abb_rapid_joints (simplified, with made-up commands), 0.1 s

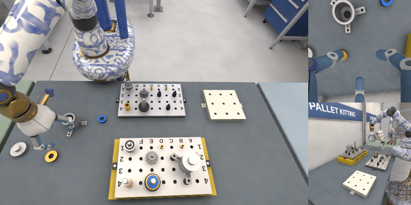R joints -31 42 -53 92 36 66 -82, 550 -35 1024, -2 0 -100, 62 79 -1, 66, tips 0 -41 147, 36 21 147, -35 20 147. Torso joints 593. Base. Camera 743 270 1525, -53 6 -85, 4 100 5
MoveAbsJ [-31.5,42.2,-53.1,92.0,35.9,65.7,-82.4], v10, fine, tool0;
g_MoveTo 65.9;
Set_thumb [0.0,-41.1,146.8];
Set_index [35.6,20.9,146.9];
Set_middle [-34.9,20.5,146.6];
Set_torso [592.6];
Set_base [0.0,0.0,0.0];

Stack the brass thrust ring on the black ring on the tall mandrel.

MoveAbsJ [-22.9,46.7,-49.9,86.0,37.4,65.6,-86.7], v400, fine, tool0;
g_MoveTo 66.1;
Set_thumb [0.0,-41.2,146.8];
Set_index [35.9,20.9,147.0];
Set_middle [-34.8,20.0,146.6];
Set_base [0.1,-0.3,0.0];
